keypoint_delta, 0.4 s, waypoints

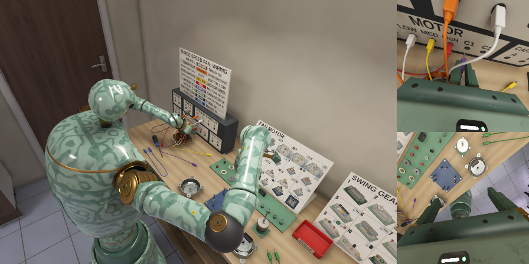R 189 621 525, -1 100 1, 17 1 -99, 110. L -1 864 1142, 55 71 43, 62 -1 -79, 11. Base. Camera 932, 2 60 80, 100 -4 0

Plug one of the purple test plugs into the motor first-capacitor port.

R500500500 L519510508492502508504502492 B500500500
